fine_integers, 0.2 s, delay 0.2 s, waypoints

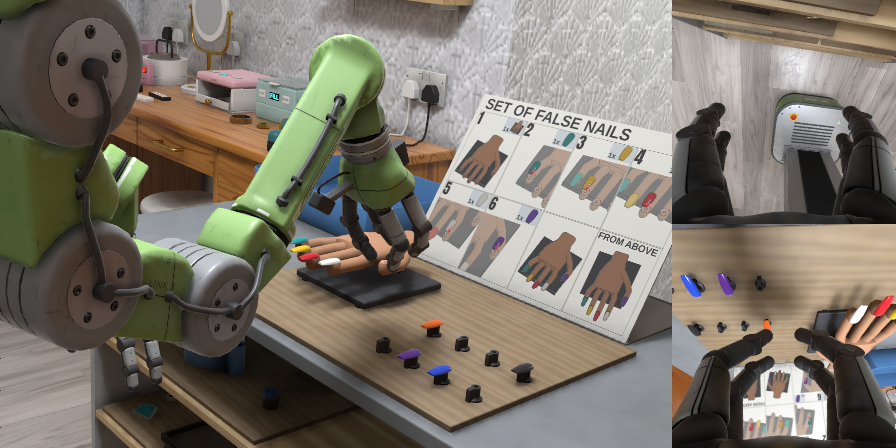R 584 -67 886, 43 7 -90, -1 100 7, 23, tips 18 -20 146, 18 20 147, -18 20 146, -18 -20 147. L 340 207 683, -1 0 -100, 11 -99 0, 126, tips 18 74 147, 18 -74 147, -18 -74 147, -18 74 147. Base. Camera -178 -838 1246, 63 72 -29, 77 -64 7
58352,-6742,88557,55,26965,970,2347,1806,-1965,14638,1842,1982,14668,-1842,1973,14629,-1842,-1997,14685,34041,20714,68317,31335,1736,-160,12610,1842,7391,14662,1842,-7408,14653,-1842,-7408,14654,-1842,7399,14658,0,0,0

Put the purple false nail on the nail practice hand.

57330,-13627,84597,58,27001,823,2486,1800,-1954,14631,1842,1991,14663,-1842,1982,14625,-1842,-2008,14680,34040,20703,68307,31339,1734,-164,12610,1842,7401,14657,1842,-7409,14653,-1842,-7408,14653,-1842,7409,14653,-36,63,-1
